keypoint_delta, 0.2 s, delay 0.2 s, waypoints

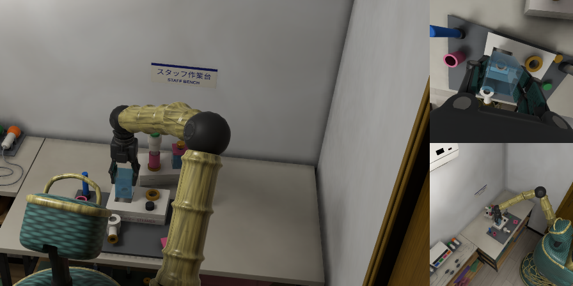R -200 1328 1603, 0 100 0, 100 0 -7, 55. Camera 1481, 4 59 81, 100 -7 0

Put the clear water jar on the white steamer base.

R498505503506500502494501503
